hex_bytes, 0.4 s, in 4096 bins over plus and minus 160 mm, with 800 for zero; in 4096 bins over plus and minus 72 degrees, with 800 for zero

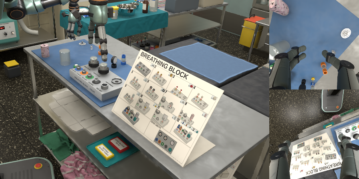R -98 372 893, 0 100 0, -34 0 94, 126, tips 0 -75 146, 12 74 147, -12 74 147. L -319 615 1644, 0 100 0, 40 0 92, 43, tips 0 30 146, 12 -30 147, -12 -30 147. Base. Camera 736, 3 51 86, 100 -6 0

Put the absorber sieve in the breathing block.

7FF80D7FC80080080000080080080080080080080080080093AC1B942801805800D8D8007C47F280082E7F280082D7F2800800800
